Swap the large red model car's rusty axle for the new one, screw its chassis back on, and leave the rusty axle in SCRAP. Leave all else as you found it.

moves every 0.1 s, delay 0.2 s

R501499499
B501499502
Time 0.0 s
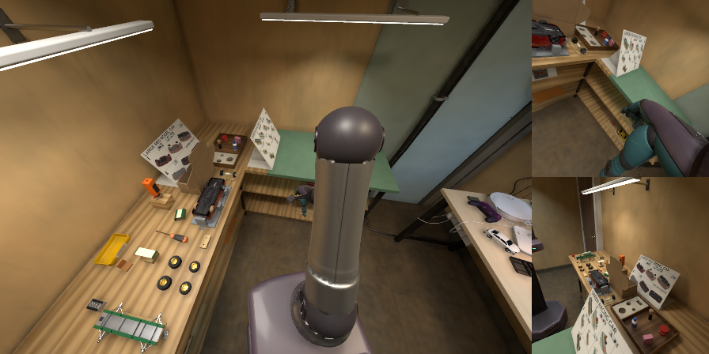C546 R541671374500600500486500599096t515488623i521606624m504606625r487607622l472604602e531539314

B503497507
B506494515
B509490523
B512487530
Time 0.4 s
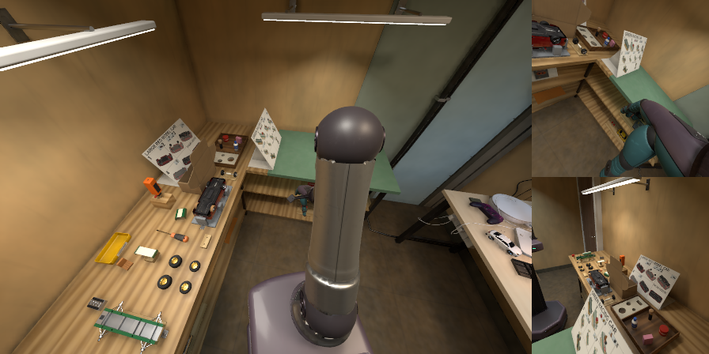C546 R541671374500600500486500599096t515488623i521606624m504606625r487607622l472604602e532539314

B515484537
B518482544
B521479551
B524477557
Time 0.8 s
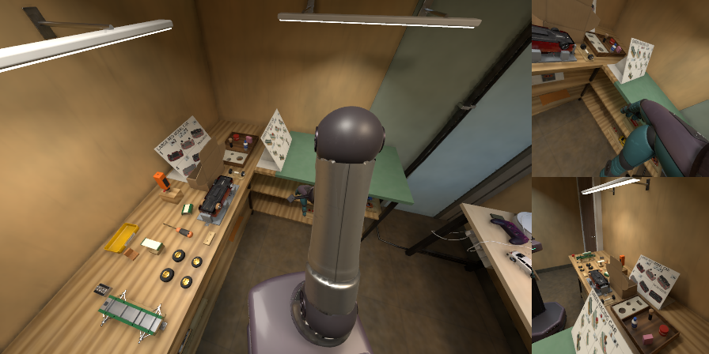C546 R541671374500600500486500599096t515488623i521606624m504606625r487607622l472604602e532539313

B526474563
B528472568
R500500499 B530471572
B532470576
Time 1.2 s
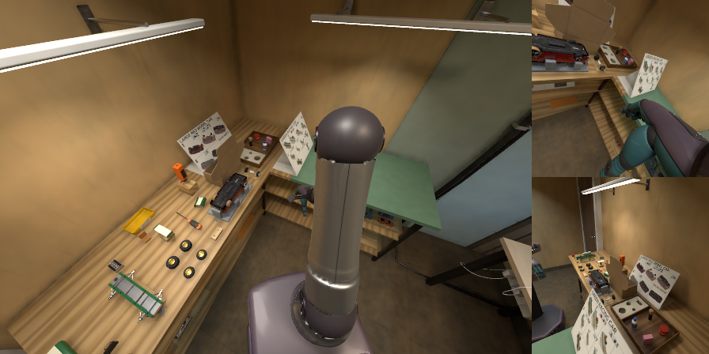C546 R541671374500600500486500599096t515488623i521606624m504606625r487607622l472604602e532539312

B534468580
B535467583
B536466585
B536466586
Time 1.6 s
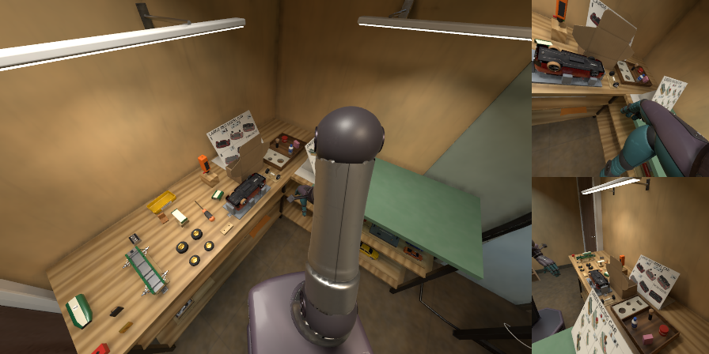C546 R541671374500600500486500599096t515488623i521606624m504606625r487607622l472604602e531539312

B537466587
B537466587
B536466586
B535466585
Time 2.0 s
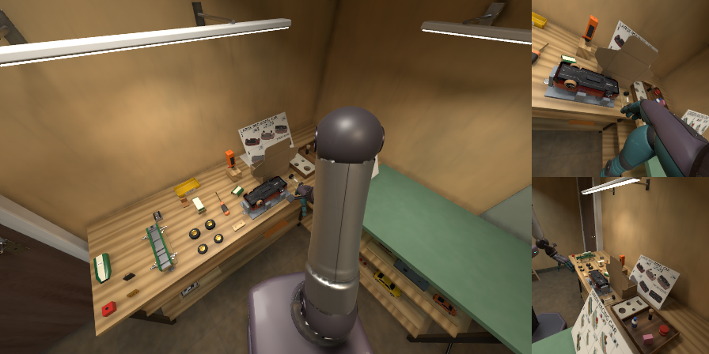C546 R541671374500600500486500599096t515488623i521606624m504606625r487607622l472604602e531539314

B535467583
B534468580
B532469576
B530471573
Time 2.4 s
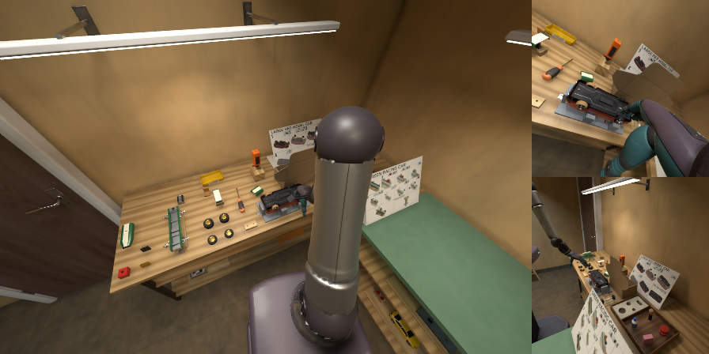C546 R541671374500600500486500599096t515488623i521606624m504606625r487607622l472604602e531539314

B528472568
B526474563
B524477557
B521479552
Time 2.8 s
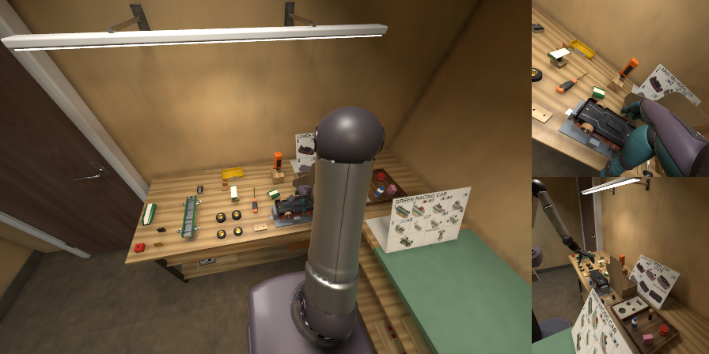C546 R541671373500600500486500599096t515488623i521606624m504606625r487607622l472604602e531539312

B518482545
B515484538
B513487531
B510490524
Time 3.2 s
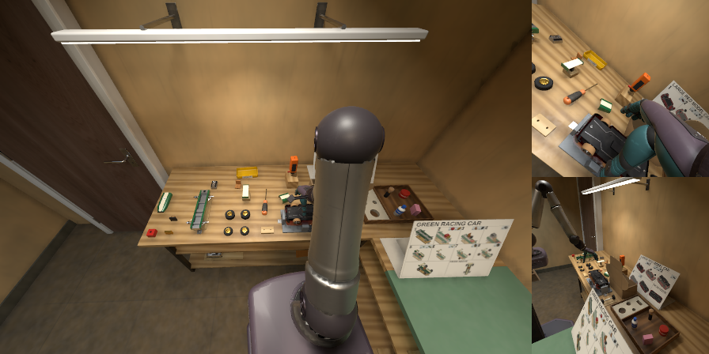C546 R541671373500600500486500599096t515488623i521606624m504606625r487607622l472604602e531539313

B506493516
B503497508
hold
hold
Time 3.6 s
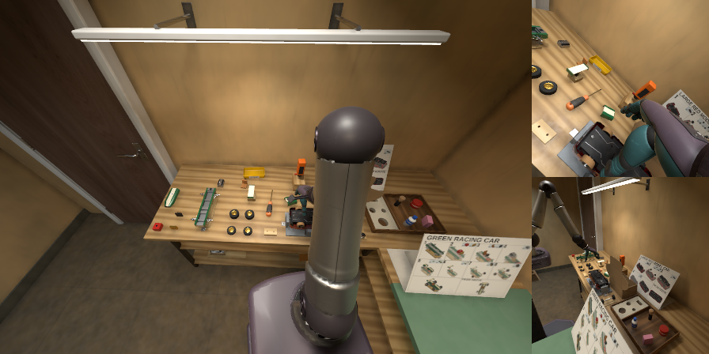C546 R541671373500600500486500599096t515488623i521606624m504606625r487607622l472604602e531539313

hold
hold
hold
B505499500
B517496502
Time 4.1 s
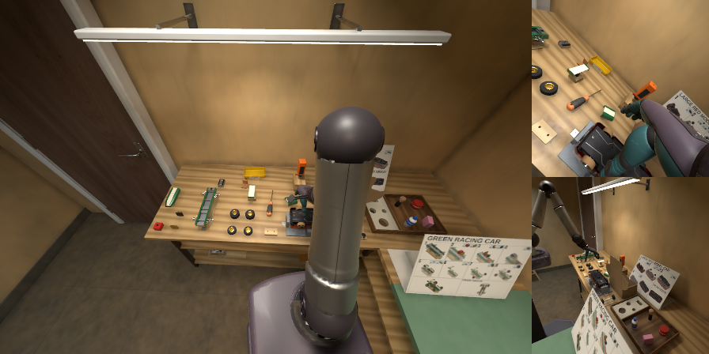C546 R541671373500600500486500599096t515488623i521606624m504606625r487607622l472604602e531539314

B533492503
B543490504
B545489504
B537491504
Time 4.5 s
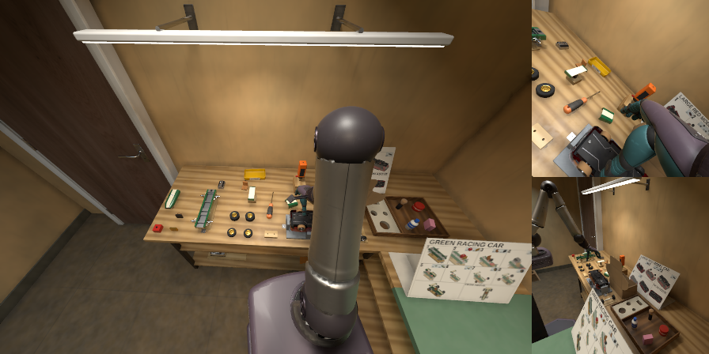C546 R541670374500600500486500599096t515488623i521606624m504606625r487607622l472604602e532539318

B522495502
hold
hold
hold
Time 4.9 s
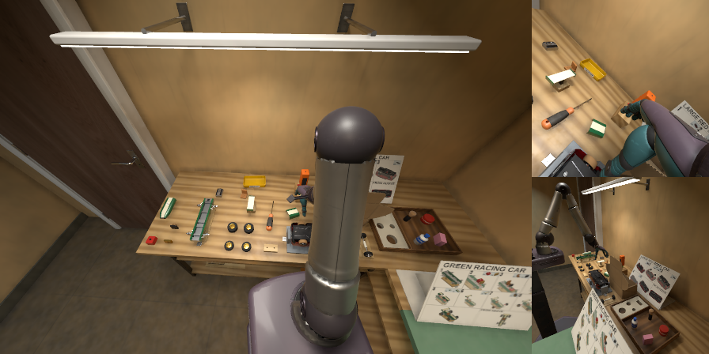C547 R541671372500600499486501599096t515488623i521606624m504606625r487607622l472604602e531539311

hold
hold
hold
hold
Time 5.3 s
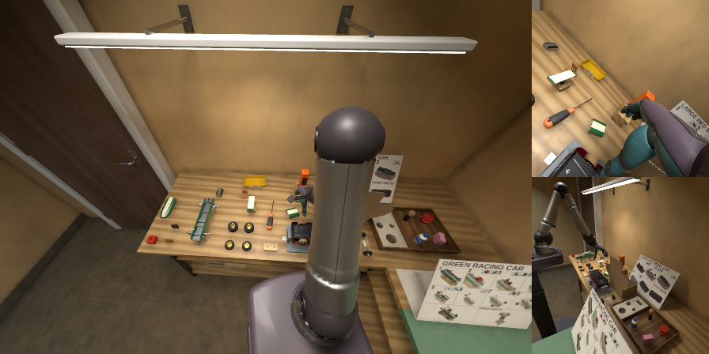C546 R541671374500600500486500599096t515488623i521606624m504606625r487607622l472604602e531539314

hold
hold
hold
R502499505500495500500t500511501i500489501m500488500r500488500l500491504
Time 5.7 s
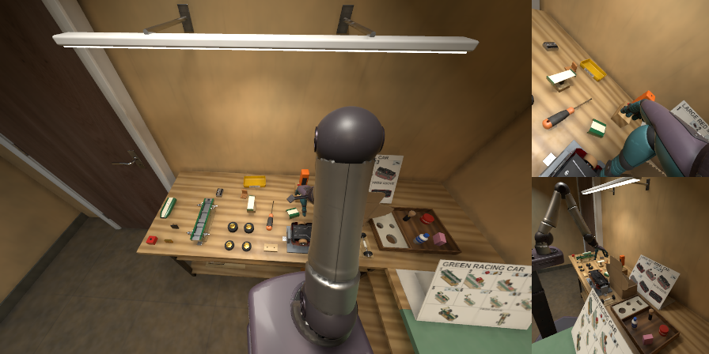C546 R541671374500600500486500599096t515488623i521606624m504606625r487607622l472604602e531539314

R504498512500490500500
R506496520500484500500t500507501i500494501m500489500r500489500l500493504
R507495525500480500500t500504500i500497500l500497502
R508494528501478500500t500506501i500497500m500499500r500499500
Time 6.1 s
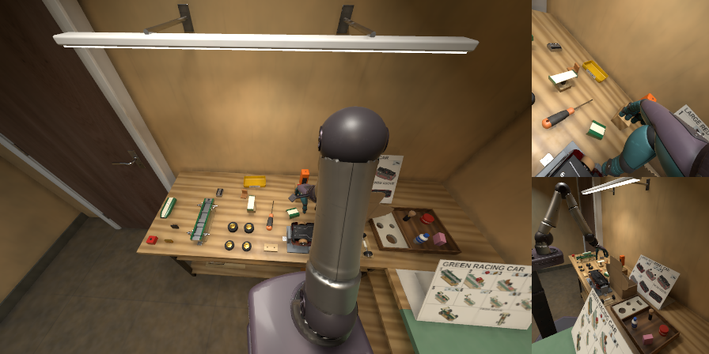C546 R541671376500600500480500598083t515498624i521595625m504596625r488596622l472596606e533540314

R508495529500477500500t500503500i500497500
R508495529500476500500t500505500m500498500
R508495529500476500500t500498500m500499500
R509495529500476500500t500498500
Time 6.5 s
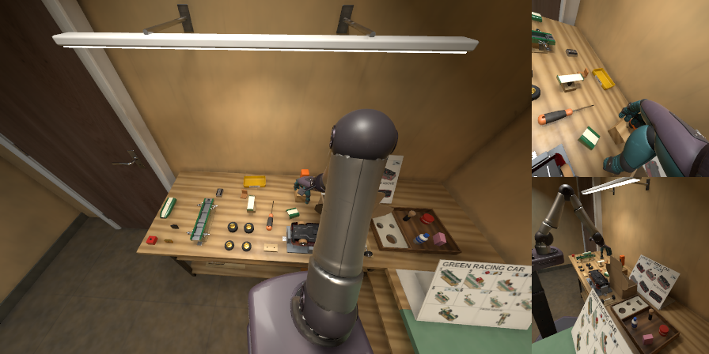C546 R543669386500600500456500590076t515502625i521593626m504594625r488594622l472595607e540542318

R509495529500476501500m500501500
R509495529500476501500
R509495530500476500500
R508494530500477500500
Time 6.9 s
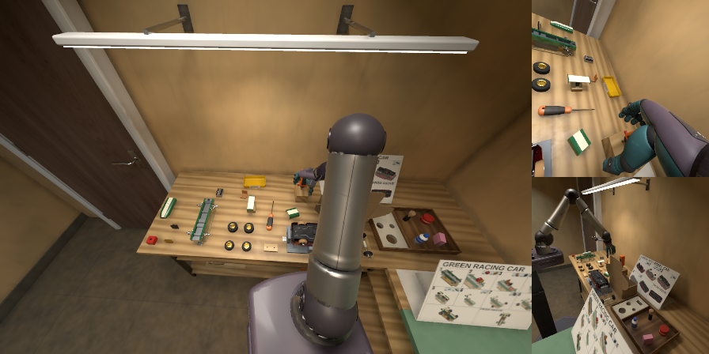C546 R546667396500600500432500574078t515500625i521593626m504593625r488594622l472594607e542548325

R508494530500477500500
R508495529500477500500
R508495529501476500500
R508495529501476500500
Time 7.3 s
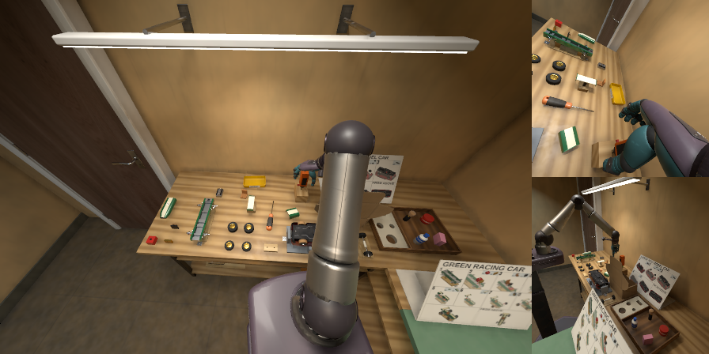C546 R549666406500600500415500552078t515500625i521593626m504593625r488594622l472594607e544556333

R508495530500476500500
R508495529500477500500
R507496528500478500500
R506496523500482500500
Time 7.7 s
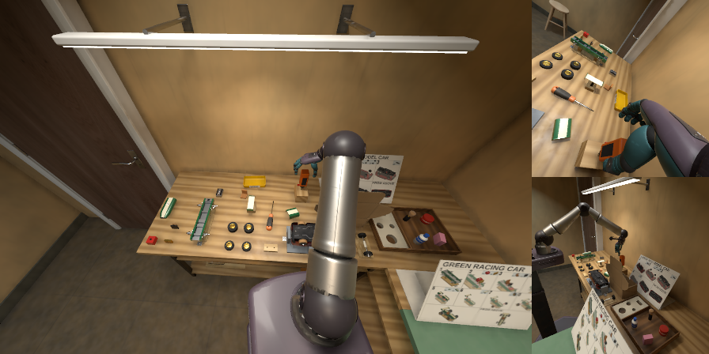C546 R552664415500600500405500530078t515500625i521593626m504593625r488594622l472594607e548568342

R504497517500486500500
R503498509
hold
hold
